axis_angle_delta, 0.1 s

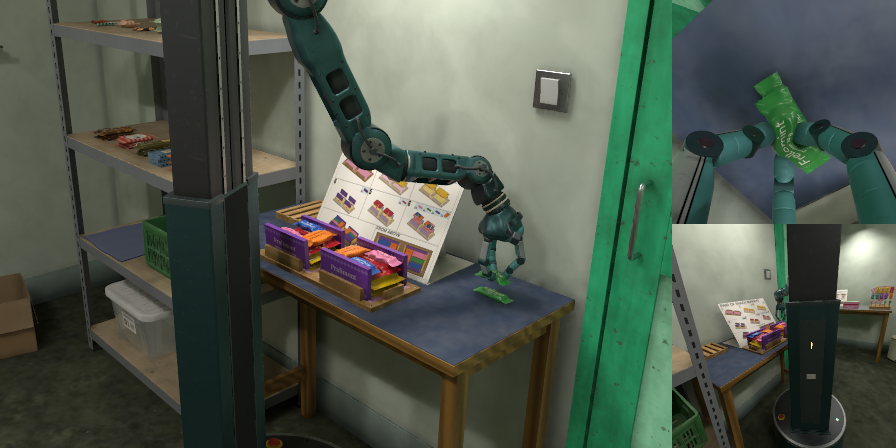R 478 221 60, 0 0 -100, -100 7 0, 18, tips 0 -17 152, 14 8 152, -16 9 152. Base. Camera 614 -1329 730, -30 89 -34, 95 32 1

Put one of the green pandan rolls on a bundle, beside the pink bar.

position: 0.0 0.0 0.0; gripper: 1.7; thumb: 0.0 0.0 0.0; index: -0.1 -0.1 0.0; middle: 0.1 0.0 0.0
base: 0.0 0.0 0.0
